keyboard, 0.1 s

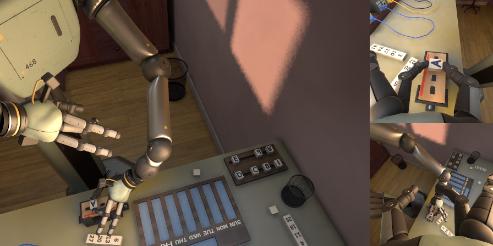R -220 461 366, 51 66 55, 74 0 -68, 36, tips 0 -38 145, 23 103 128, 0 16 147, -23 103 128. L -298 870 308, -77 53 -35, -37 7 93, 24, tips 0 31 145, 23 -103 128, 0 -11 148, -23 -103 128. Base. Camera 974, 0 80 60, 100 0 0

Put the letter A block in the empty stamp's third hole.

R> x1 L> f1 x15
